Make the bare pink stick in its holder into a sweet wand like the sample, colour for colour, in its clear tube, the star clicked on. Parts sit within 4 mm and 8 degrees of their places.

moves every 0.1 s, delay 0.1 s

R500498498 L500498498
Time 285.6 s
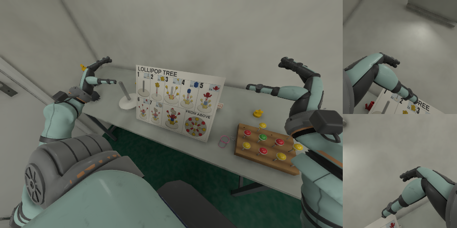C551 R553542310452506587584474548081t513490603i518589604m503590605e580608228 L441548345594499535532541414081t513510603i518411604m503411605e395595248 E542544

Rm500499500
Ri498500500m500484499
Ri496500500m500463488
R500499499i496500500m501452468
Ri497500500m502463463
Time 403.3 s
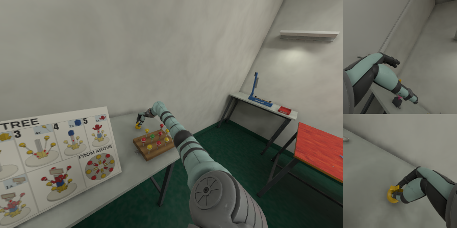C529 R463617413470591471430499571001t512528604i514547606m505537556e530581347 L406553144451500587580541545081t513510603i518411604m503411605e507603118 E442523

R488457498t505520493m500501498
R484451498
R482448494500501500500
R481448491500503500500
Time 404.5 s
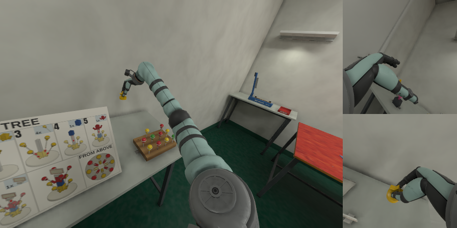C528 R443562402465591477444500583001t513528605i514547606m505538553e520558350 L406553144451500587580541545081t513510603i518411604m503411605e507603118 E442523

R501499499500500500500
hold
hold
R501498499 B501506507
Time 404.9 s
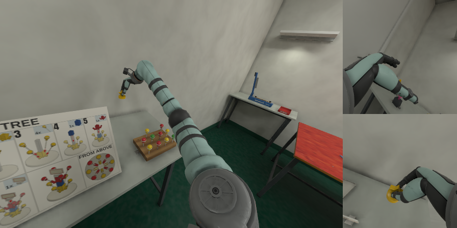C528 R443562401464591477445499584001t513528605i514547606m505538553e520558350 L406553144451500587580541545081t513510603i518411604m503411605e507603118 E442523

B503516518
B505526531
B506536543
B507546553
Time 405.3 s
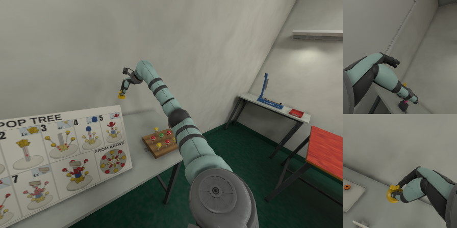C529 R442562401464590477445500584001t513528605i514547606m505538553e523558350 L405553144451500587580541544081t513510603i518411604m503411605e506603118 E442523

B507553562
B507558568
B508562573
B508563574
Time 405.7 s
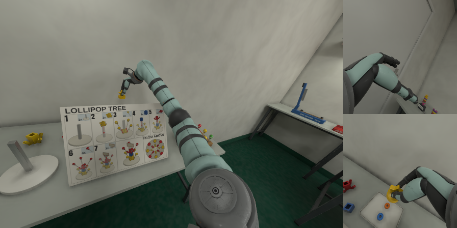C529 R443562401464591477445500584001t513528605i514547606m505538553e527558352 L406553144451500587580541545081t513510603i518411604m503411605e507603121 E442523

B508563574
B508561571
B508556565
Rt505520492 B507549558
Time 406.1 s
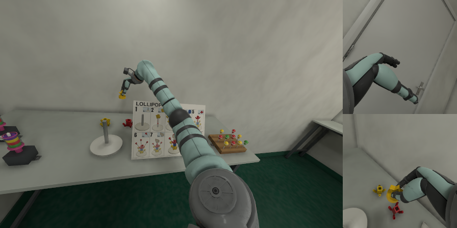C528 R443562401465591477445500584001t513528605i514547606m505538553e527558352 L406553144451500587580540545081t513510603i518411604m503411605e508603121 E442523

B506541549
B504531537
B503521524
B502510512
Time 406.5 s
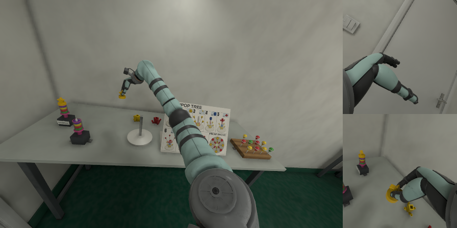C528 R443561401465591478445499584001t516528605i514547606m505538553e524558352 L407554145451500587580540545081t513510603i518411604m503411605e509603120 E442523

hold
hold
Rt501520493
hold
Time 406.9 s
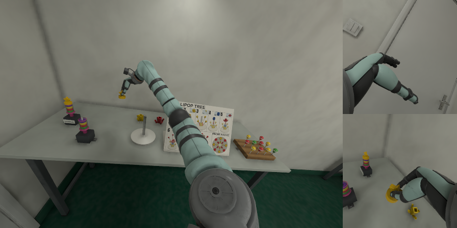C529 R443562401464591477445500584001t516528605i514547606m505538553e520558349 L406553144451500587580541544081t513510603i518411604m503411605e507603118 E442523

R499497497
hold
hold
hold
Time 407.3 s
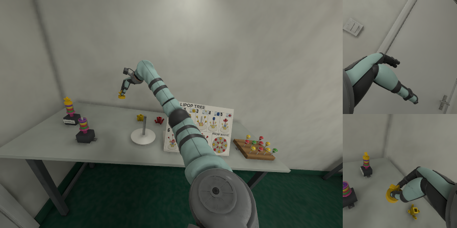C528 R443561401464591477445499584001t516528605i514547606m505538553e520558350 L406553144451500587580541545081t513510603i518411604m503411605e507603118 E442523

R495503494500503500500
R488507487500506500500
R481511480500509500500t500520492
R475515475500511500500
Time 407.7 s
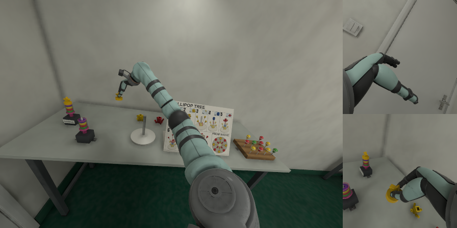C529 R439564398463591480450500587001t516528605i514547606m505538553e520560349 L406553144451500587580541545081t513510603i518411604m503411605e507603118 E442523

R472518472500512501500
R470520470500513501500
R470519470500514500500
R470518470499514500500
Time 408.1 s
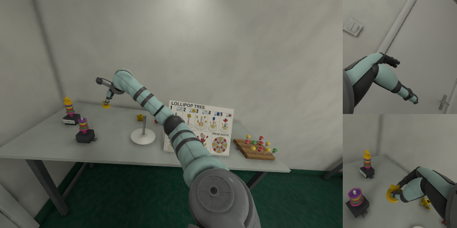C528 R426573386460591487468499595001t515528605i514547606m505538553e517566348 L406553144451500587580541545081t513510603i518411604m503411605e507603118 E442523

R471517472500513500500
R474516474500511500500
R481512480500509501500
R488508487500506501500
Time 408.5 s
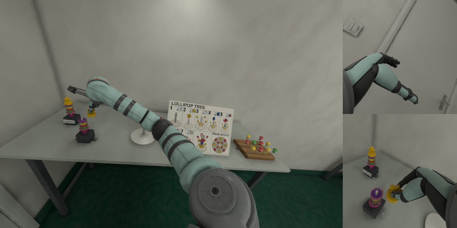C528 R414581374458591495486499599001t515528605i514547606m505538553e506570344 L406553144451500587580541545081t513510603i518411604m503411605e508603118 E442523

R494503493500503500500
hold
hold
hold
hold
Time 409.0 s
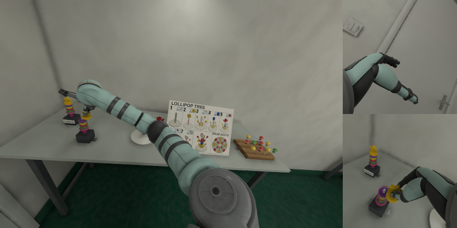C528 R411583372458591497490499600001t515528605i514547606m505538553e502571341 L406553144451500587580541545081t513510603i518411604m503411605e508603118 E442523

hold
R502499501
hold
R502499500
hold
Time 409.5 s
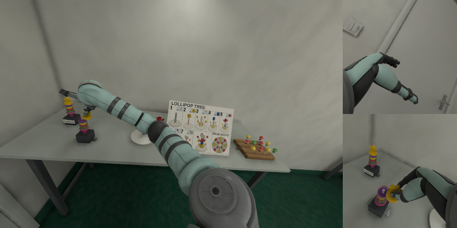C528 R411583372458591496490499600001t515528605i514547606m505538553e502571341 L406553144451500587580541545081t513510603i518411604m503411605e508603118 E442523

hold
R492498500502500499500
R484498501504500498500
R482499501504500498500
R485501501503500498500t500519492i504478490
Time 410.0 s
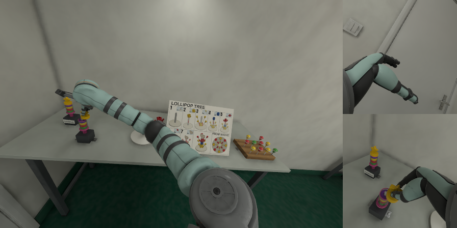C528 R408583372459591499490497599001t515528605i514547606m505538553e498570340 L406553144451500587580541545081t513510603i518411604m503411605e507603118 E442523

R492503500
R499504499
R502505500501500501500
R502505500
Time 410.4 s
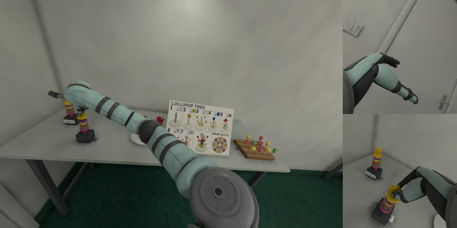C528 R404585373461592501490494599001t513528605i513547606m505538553e494569337 L406553144451500587580541545081t513510603i518411604m503411605e508603118 E442523

R501505500
R501504500
R501504500
R501506500
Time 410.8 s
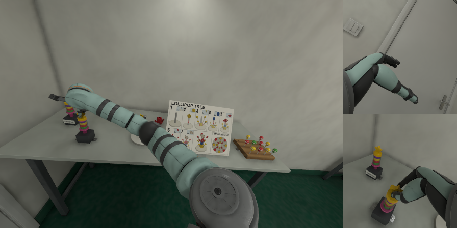C528 R403587373460592502490493599001t513528604i513547606m505538553e495570337 L406553144451500587580541545081t513510603i518411604m503411605e508603118 E442523

R501508500
R501510501
hold
R500509502
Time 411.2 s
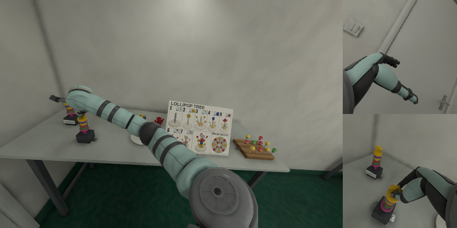C528 R403588373460591502490493599001t514528604i513547606m505538553e494571338 L406554145451499587580541545081t513510603i518411604m503411605e507603119 E442523

hold
hold
R500505502
R500500502
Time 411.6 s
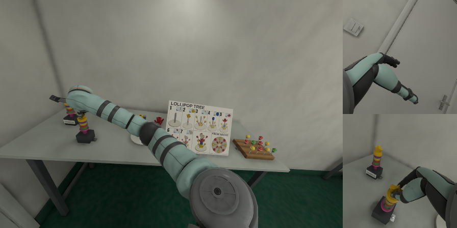C528 R403588373460592502490493599001t514528604i513547606m505538553e494571338 L406554145451499587580541545081t513510603i518411604m503411605e507603119 E442523

R500497502
R501493501
R502493499
hold
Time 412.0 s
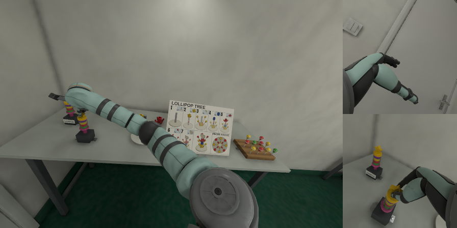C529 R404587373460592502490494599001t513528604i513547606m505538553e495570337 L406553144451500587580541545081t513510603i518411604m503411605e508603118 E442523

hold
hold
hold
R501502500
R501504500
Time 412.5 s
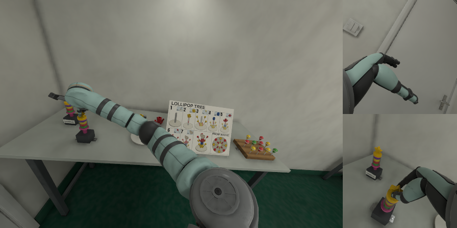C528 R404586373460592502490494599001t513528604i513547606m505538553e494570337 L406553144451500587580541545081t513510603i518411604m503411605e508603118 E442523

Rt503520493
hold
hold
Rt501510497i502489496
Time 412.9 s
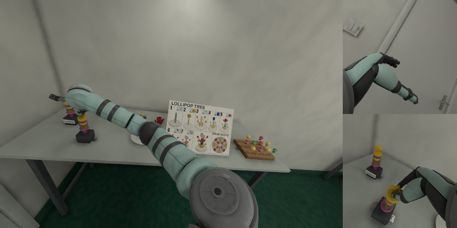C528 R403588373460592502490494599001t514528604i513547606m505538553e494571337 L406553144451500587580541545081t513510603i518411604m503411605e508603118 E442523

Rt499500500i500501500
Rt500499500
Rt500498500i500501500
Rt500498499i500501499
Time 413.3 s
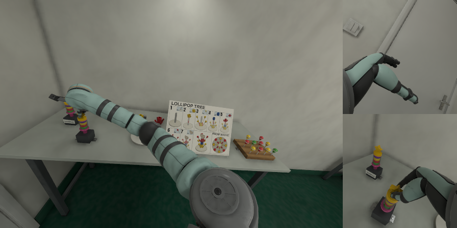C528 R403588373460592502490494599004t514527605i513549606m505538553e494571337 L406553144451500587580541545081t513510603i518411604m503411605e508603118 E442523

Rt500498499i500502499
Rt499492500i499511499m500499503
Rt499487500i499515499m500498504
Rt499487500i499515500m500499506
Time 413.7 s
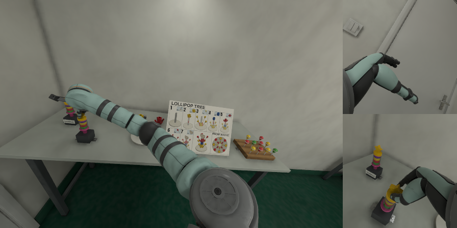C528 R403588373460592502490494599011t513522604i513554605m505537554e494571337 L406553144451500587580541545081t513510603i518411604m503411605e508603118 E442523

Rt500493500i500509500m500500505
Rm500501505
hold
Rm500500502
